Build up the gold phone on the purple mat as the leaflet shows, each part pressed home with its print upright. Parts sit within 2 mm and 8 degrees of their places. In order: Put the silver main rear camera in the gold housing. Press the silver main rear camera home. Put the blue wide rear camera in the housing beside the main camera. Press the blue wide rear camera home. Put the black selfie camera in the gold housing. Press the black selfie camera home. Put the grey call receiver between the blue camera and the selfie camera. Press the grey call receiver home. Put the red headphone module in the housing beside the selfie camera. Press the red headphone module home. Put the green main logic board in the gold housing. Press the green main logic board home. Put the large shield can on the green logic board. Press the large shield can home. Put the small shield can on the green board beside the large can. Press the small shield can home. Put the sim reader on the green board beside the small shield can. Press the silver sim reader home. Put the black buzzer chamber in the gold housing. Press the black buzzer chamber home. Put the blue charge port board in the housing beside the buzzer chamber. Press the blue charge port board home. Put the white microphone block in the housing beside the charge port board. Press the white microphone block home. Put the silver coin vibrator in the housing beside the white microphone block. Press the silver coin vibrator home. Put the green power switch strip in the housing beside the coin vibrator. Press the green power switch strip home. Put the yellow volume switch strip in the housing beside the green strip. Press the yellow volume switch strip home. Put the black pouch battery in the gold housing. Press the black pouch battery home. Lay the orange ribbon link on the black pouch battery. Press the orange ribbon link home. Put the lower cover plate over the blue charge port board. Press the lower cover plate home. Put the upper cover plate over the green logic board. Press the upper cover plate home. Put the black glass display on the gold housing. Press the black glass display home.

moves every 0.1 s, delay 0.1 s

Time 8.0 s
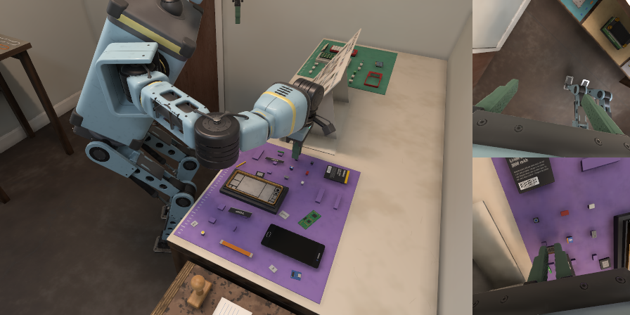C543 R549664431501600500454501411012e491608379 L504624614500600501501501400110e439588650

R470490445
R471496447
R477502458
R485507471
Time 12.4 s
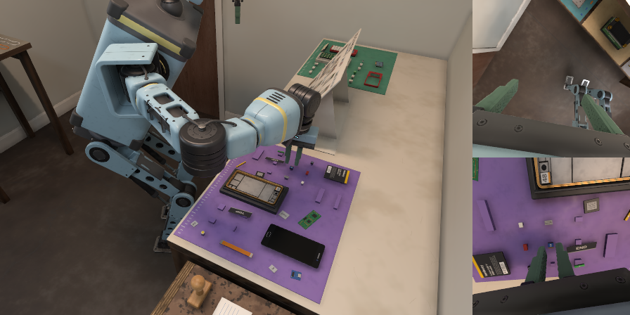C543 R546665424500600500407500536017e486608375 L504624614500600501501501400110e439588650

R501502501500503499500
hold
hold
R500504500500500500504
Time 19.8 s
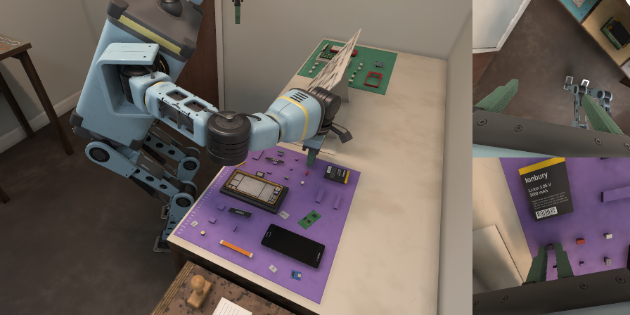C543 R562670430501600500457501410016e498611385 L504624614500600501501501400110e439588650

R500500500500500500492
hold
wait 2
R500499500
R500494500
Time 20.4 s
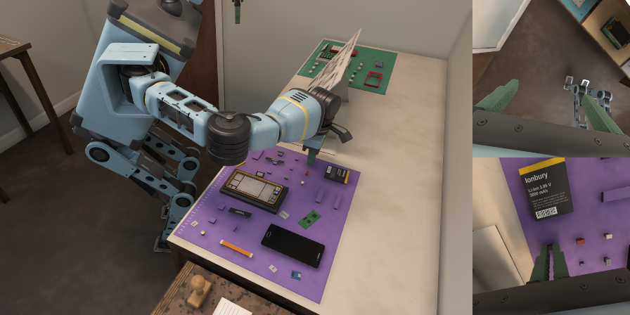C543 R562670430501600500457501410008e498611385 L504624614500600501501501400110e439588650

R499489499
R493485492
R484484482
R473485469500501500500e469491473
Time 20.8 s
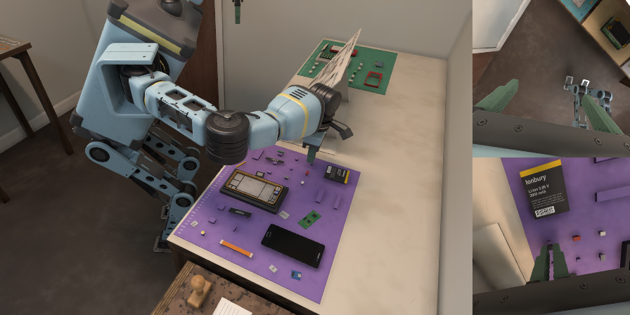C543 R561666429501600500457501410008e497609384 L504624614500600501501501400110e439588650

R464486459
R460488455
R460493455500501501500
R460497454
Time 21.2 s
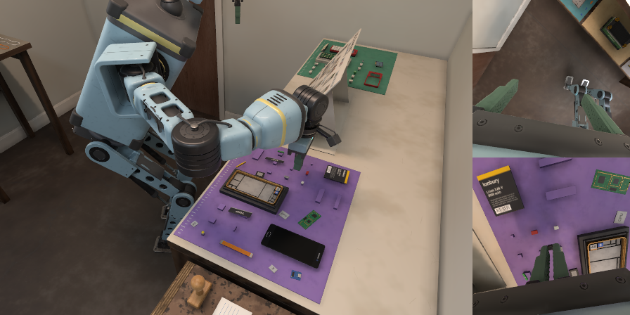C543 R546660413502600500456501410008e480606371 L504624614500600501501501400110e439588650

R462500457
R470504465
R480509476500501500500
R490515488
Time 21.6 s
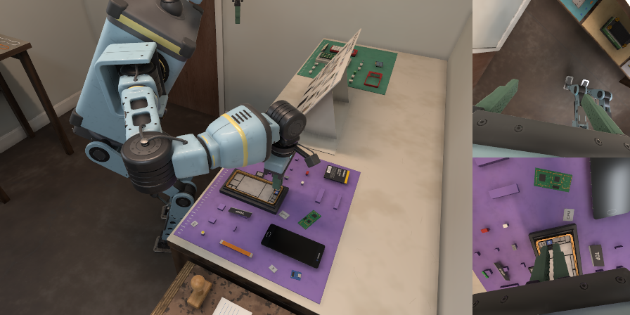C543 R531660394502600500456501410008e459608362 L504624614500600501501501400110e439588650

R497518497
R500514500
R500508500
hold
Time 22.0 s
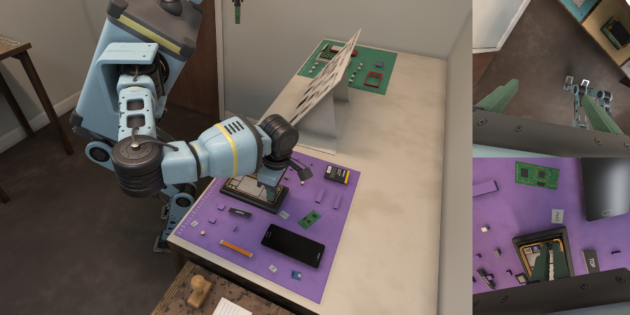C543 R528667391501600500455501411008e455609361 L504624614500600501501501400110e439588650

hold
hold
R500500500500500500505
hold
hold
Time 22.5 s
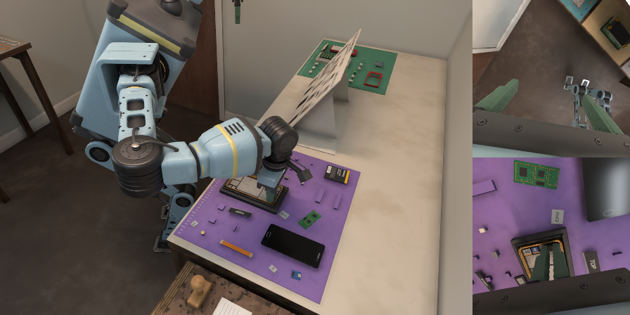C543 R528667391501600500455501411009e455609361 L504624614500600501501501400110e439588650

hold
R500499500
R500497500
R502497503
R504498508
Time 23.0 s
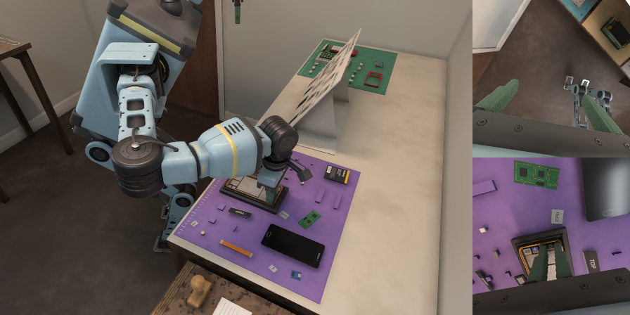C543 R528667391501600500455501411013e455609361 L504624614500600501501501400110e439588650

R504502508
R502506504
R501509500
R500511500
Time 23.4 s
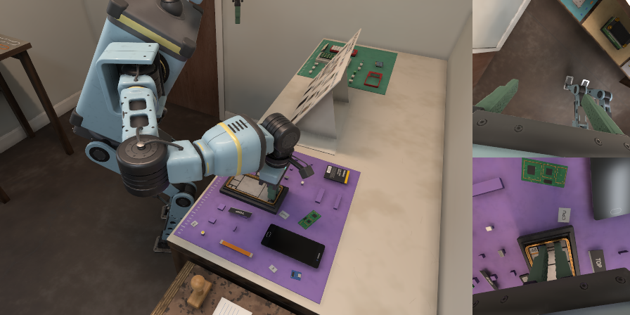C543 R529667394501600500455501411013e458609362 L504624614500600501501501400110e439588650

R500513500
hold
hold
R500501499
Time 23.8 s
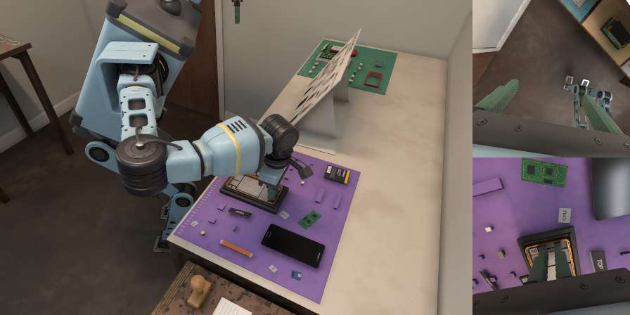C543 R529668394503600500455501411013e458609362 L504624614500600501501501400110e439588650

R500490500501500502500
R502484503501505501500
R503486506500512500500
R505493510499521500500
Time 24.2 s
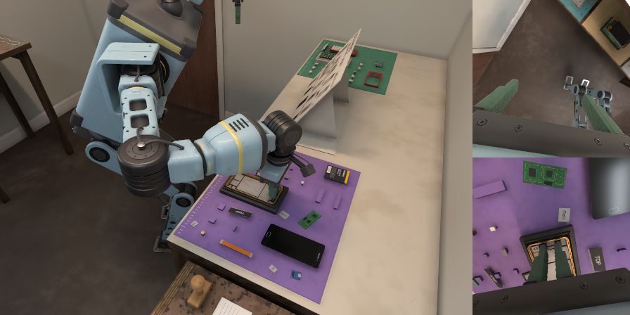C543 R530664394501600501452501412013e458609362 L505624614500600501501501400110e439588650

R508498514499528500500e513496503
R509500516500534500500e516496505
R510499517500538500500e516497505
R510500517500539500500
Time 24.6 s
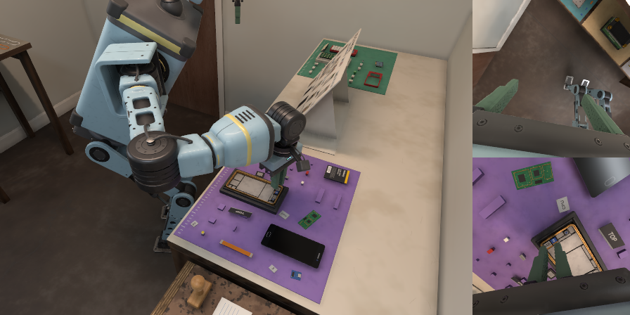C543 R533662400501600500421501438013e464608363 L504624614500600501501501400110e439588650

R511500517500539499500
R510501517500539500500
R510500516500539500500
R509500514500536499500
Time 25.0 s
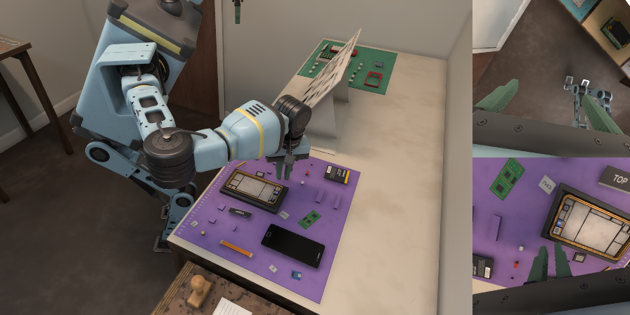C543 R537662407500600500400500493013e471608366 L504624614500600501501501400110e439588650

R507502512500531499500
R505506510501524500500e508499504
R504510506501517500500e504499502
R502507503
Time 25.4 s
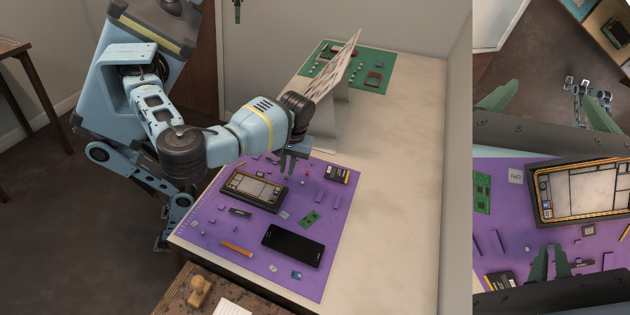C543 R540664413501600501408500539013e476608369 L504624614500600501501501400110e439588650

R500503501500502500500
hold
hold
R500507500500499500511
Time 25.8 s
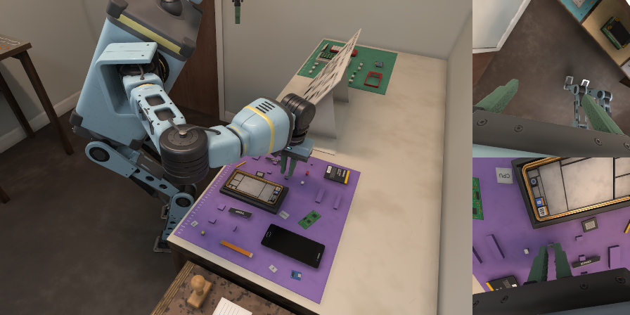C543 R541665414501600501411500546013e477608369 L504624614500600501501501400110e439588650

R500514499500498500500
R500513499
R500508500
hold
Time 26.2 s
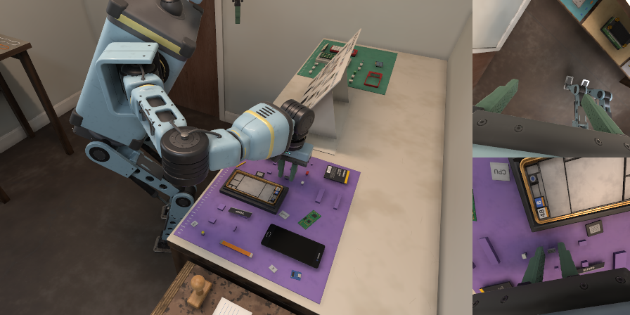C543 R541670414501600501411500545024e477609369 L504624614500600501501501400110e439588650

hold
hold
R500500500500500500487
hold
hold
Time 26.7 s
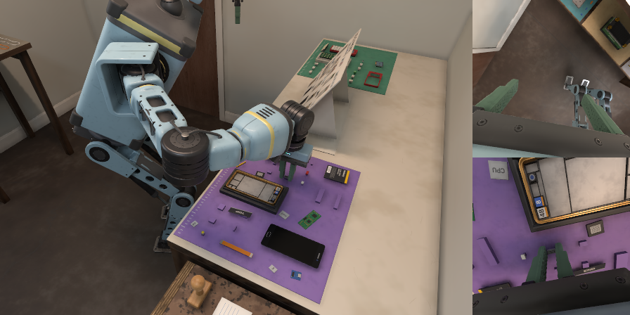C543 R541670414501600501411500545014e477609369 L504624614500600501501501400110e439588650

hold
R500497500
R500491500
R500484500
R500478500
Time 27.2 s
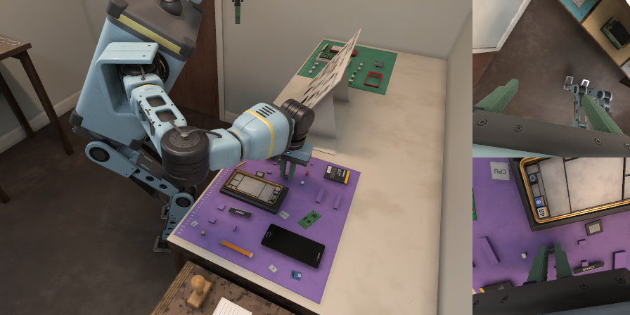C543 R541669414501600501411500545013e477609369 L504624614500600501501501400110e439588650

R500481498500504500500
R498491496500511500500
R495498492499520500500
R492500487499530500500
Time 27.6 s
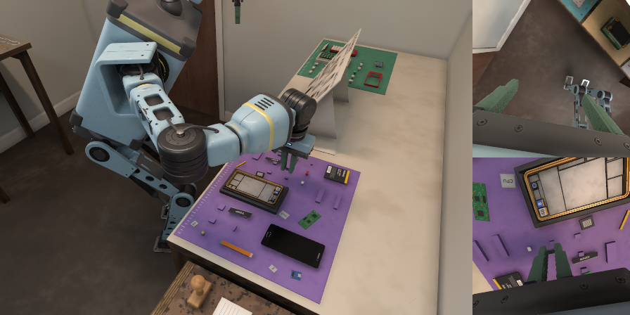C543 R541662413501600501414500552013e476607369 L504624614500600501501501400110e439588650

R490500484500539500500
R489500482500544500500e481498491
R488500480500546500500e480499492
R488500479500547500500e482500493
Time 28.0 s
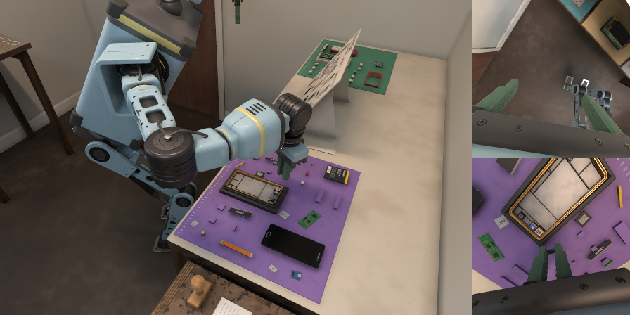C543 R536662406501600500454500589013e470607366 L504624614500600501501501400110e439588650

R489501480500546500500
R490500482500542500500
R491502485500534500500
R493504489500525500500
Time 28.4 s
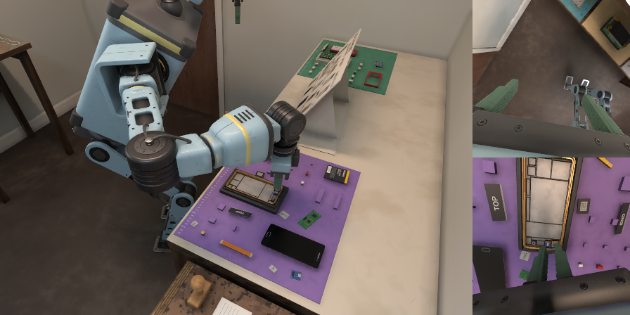C543 R532662397501600501521499598013e461608363 L504624614500600501501501400110e439588650

R496508494500515500500
R499512498
R500512499500501500500
R500508500
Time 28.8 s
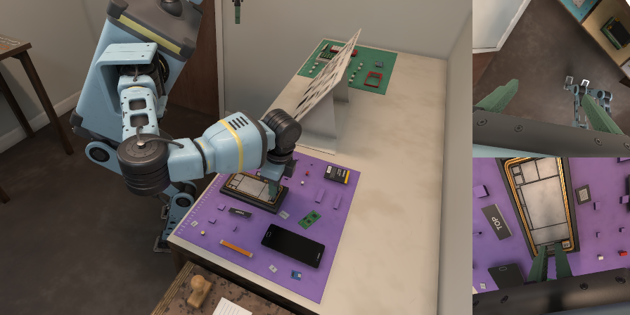C543 R530665394501600501545499589013e458609362 L504624614500600501501501400110e439588650

R500505500
hold
hold
hold
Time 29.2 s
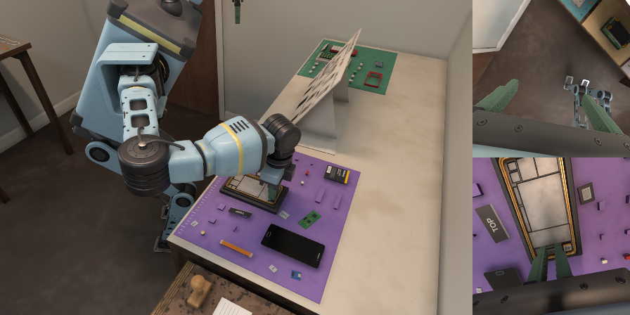C543 R530668394501600501545499589013e458609362 L504624614500600501501501400110e439588650

R500498500
R500497499
R500499499
R500502500
hold
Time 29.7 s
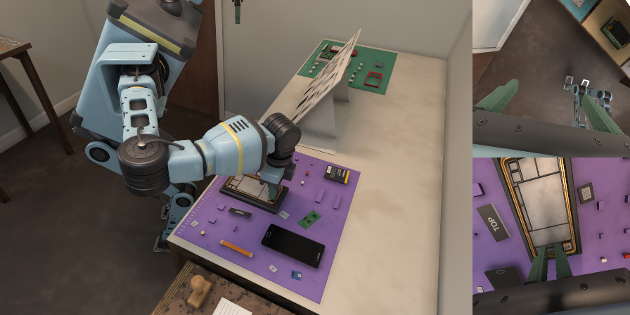C543 R530667394501600501545499589013e458609362 L504624614500600501501501400110e439588650

R500501500
hold
hold
R500500500500500500505
hold
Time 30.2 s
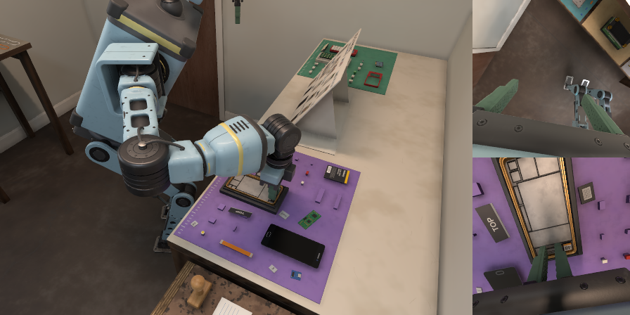C543 R530668394501600501545499589013e458609362 L504624614500600501501501400110e439588650

hold
hold
R500498500
R500496500
R502496503502500499500
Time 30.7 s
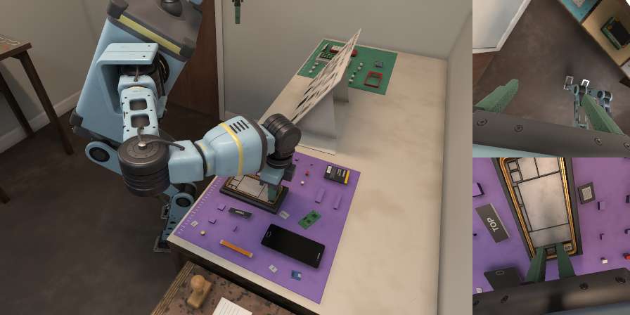C543 R530667394501600501545499589018e458609362 L504624614500600501501501400110e439588650

R504498510505500498500
R504502510506500497500
R502506506
R500508501
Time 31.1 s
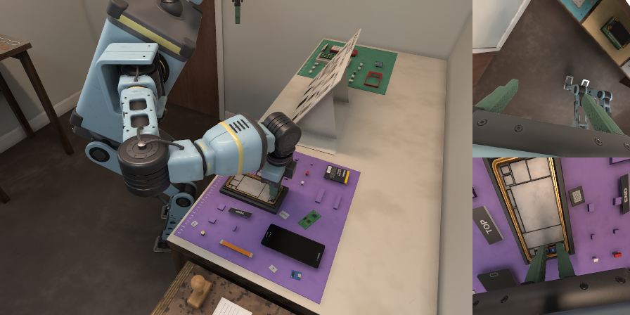C543 R531667397504600506545492589018e458609362 L504624614500600501501501400110e439588650

R499511500
R499514500
hold
hold
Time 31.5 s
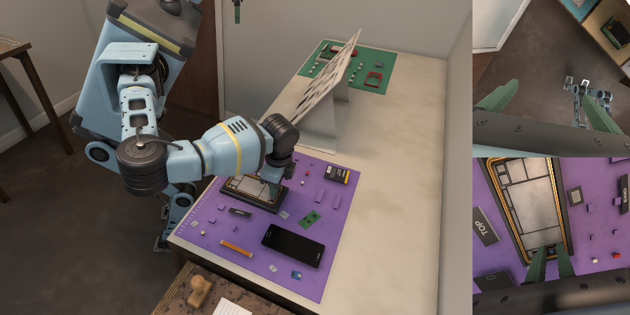C543 R531667397506600506545492589019e458609362 L504624614500600501501501400110e439588650

R499502500
R499491501500500502500
R499486504497500502500
R500486507495500502500
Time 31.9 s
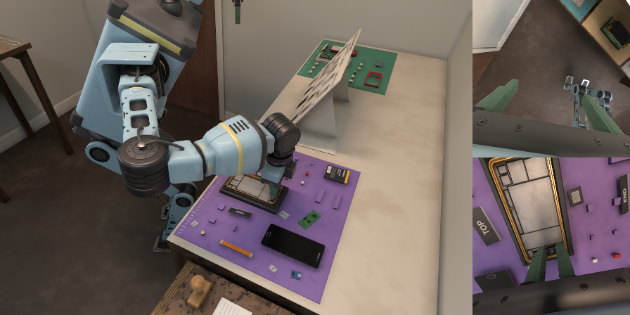C543 R531666397504600506545493589018e458609362 L505624614500600501501501400110e439588650

R500493505496500502500
R500498502
hold
hold
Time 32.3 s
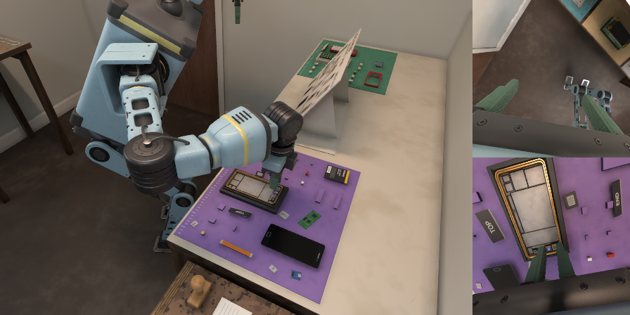C543 R531662399501600501545499589018e461609363 L504624614500600501501501400110e439588650

R501506496504500498500
R501512492506500497500
R500511493504500498500
R500506498
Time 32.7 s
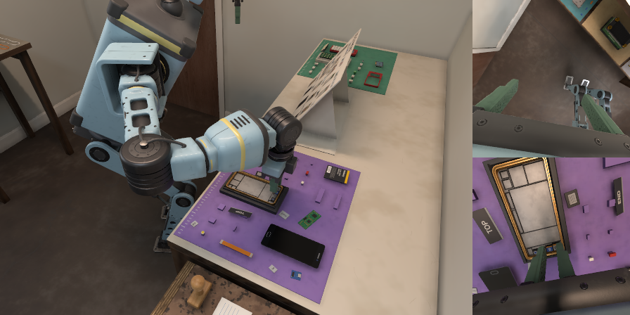C543 R531665398504600505545494589018e459609362 L504624614500600501501501400110e439588650

R500504500
R500504500
hold
hold
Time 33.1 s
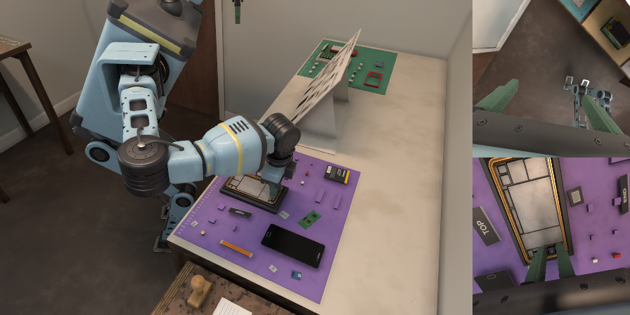C543 R531667397504600507545492589018e458610362 L504624614500600501501501400110e439588650

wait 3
R500501500
hold
R499501501
hold
R499502501
R499504500
R499507500
R499510500
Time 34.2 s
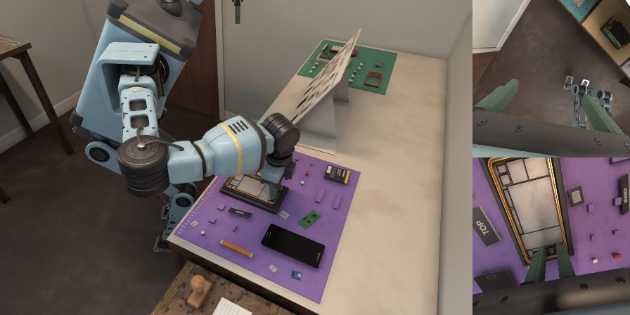C543 R531667397505600506545492589018e458610362 L504624614500600501501501400110e439588650

R499513500501500501500
R499514500
hold
hold
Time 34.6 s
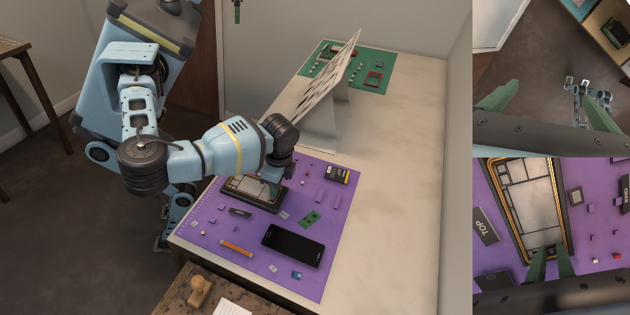C543 R531667397505600506545493589018e458610362 L504624614500600501501501400110e439588650

R499502500
R499491501e500495499
R499486504498500502500
R500486507494500502500
R500493506495500502500
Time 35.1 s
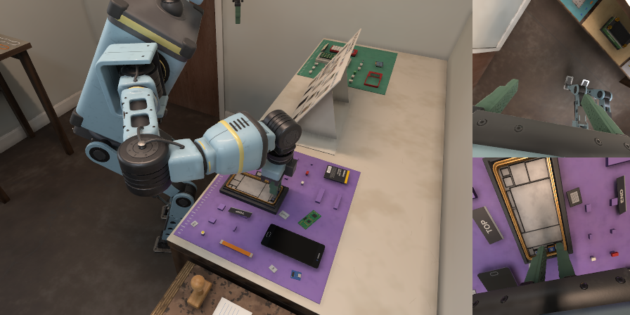C543 R531664398503600505545494589018e459608362 L504624614500600501501501400110e439588650

hold
hold
hold
R501506496504500498500
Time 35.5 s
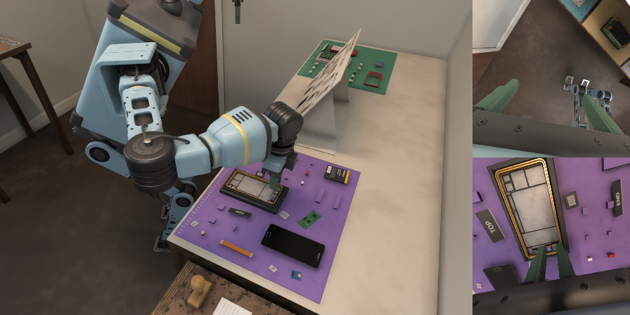C543 R531663399501600500545499589018e461608363 L504624614500600501501501400110e439588650

R501512493507500497500
R500511494505500498500
R500506498
R501504500
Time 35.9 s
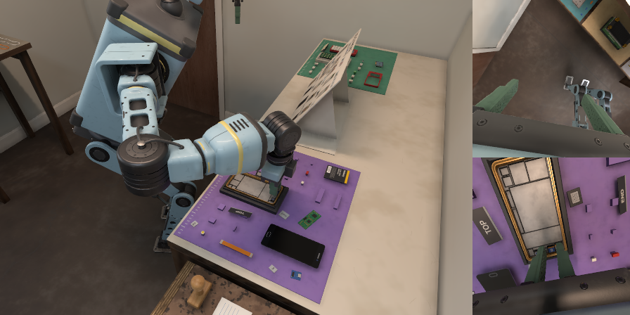C543 R531666397504600507545492589018e458609362 L504624614500600501501501400110e439588650

R500504500
hold
hold
hold
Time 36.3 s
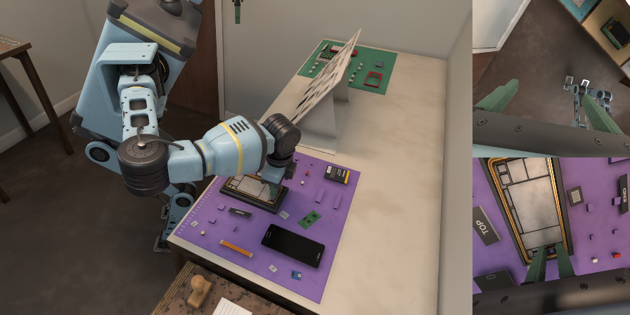C543 R531667397504600507545492589018e458609362 L504624614500600501501501400110e439588650

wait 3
R499501501
R498502501
hold
hold
R499504500
R499507500
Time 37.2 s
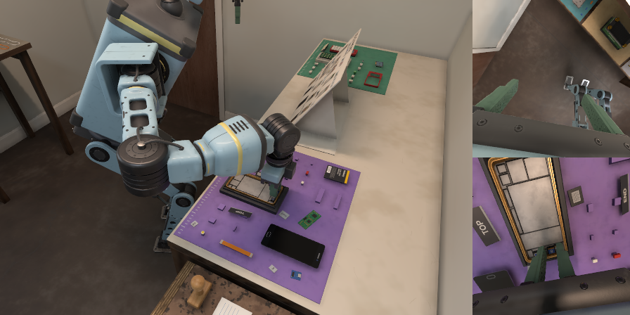C543 R531667397505600507545492589018e458609362 L504624614500600501501501400110e439588650

R499510500
R499513500
R498514500
hold
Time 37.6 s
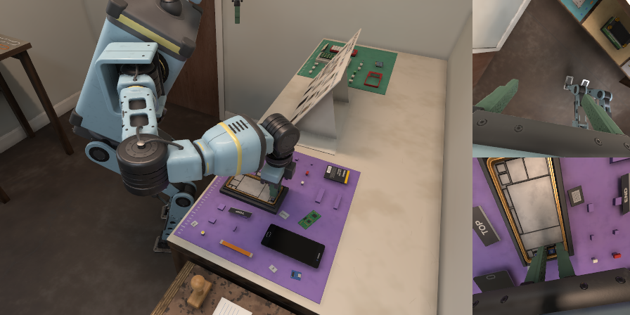C543 R531667397505600506545492589018e458609362 L504624614500600501501501400110e439588650

hold
R499505500502500501500
R499498500
R501497502503500500500
R503498504503500499500
